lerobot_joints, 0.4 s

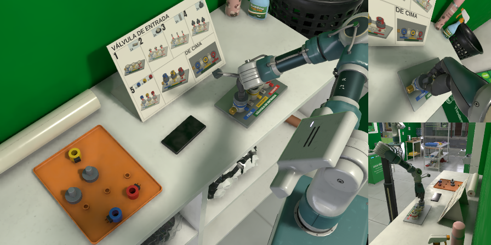R joints 11 108 -47 115 50 -58 113, 345 -548 1004, -1 2 -100, 30 -96 -2, 9, tips 16 30 125, 15 64 125, 7 44 72, -10 42 64, -22 41 57. Torso joints 811. Base. Camera 147 392 2127, 23 -54 -81, -91 -41 1
{"j1.pos": 10.5, "j2.pos": 108.4, "j3.pos": -46.9, "j4.pos": 114.7, "j5.pos": 49.7, "j6.pos": -57.8, "j7.pos": 113.3, "grip.pos": 9, "thumb_x.pos": 16.2, "thumb_y.pos": 29.8, "thumb_z.pos": 124.7, "index_x.pos": 15.4, "index_y.pos": 63.8, "index_z.pos": 125.5, "middle_x.pos": 6.7, "middle_y.pos": 43.9, "middle_z.pos": 72.1, "ring_x.pos": -10.2, "ring_y.pos": 41.5, "ring_z.pos": 63.7, "little_x.pos": -21.7, "little_y.pos": 40.7, "little_z.pos": 57.1, "t1.pos": 811.0, "forward.pos": 0.0, "left.pos": 0.0, "turn_left.pos": 0.0}

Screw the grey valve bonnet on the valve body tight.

{"j1.pos": 10.5, "j2.pos": 108.4, "j3.pos": -46.9, "j4.pos": 114.7, "j5.pos": 49.7, "j6.pos": -57.8, "j7.pos": 113.3, "grip.pos": 5, "thumb_x.pos": 0.3, "thumb_y.pos": 33.5, "thumb_z.pos": 124.3, "index_x.pos": 29.4, "index_y.pos": 59.9, "index_z.pos": 124.9, "middle_x.pos": 6.7, "middle_y.pos": 43.8, "middle_z.pos": 72.1, "ring_x.pos": -10.3, "ring_y.pos": 41.5, "ring_z.pos": 63.8, "little_x.pos": -21.4, "little_y.pos": 40.7, "little_z.pos": 57.1, "t1.pos": 810.9, "forward.pos": 0.0, "left.pos": 0.0, "turn_left.pos": 0.0}
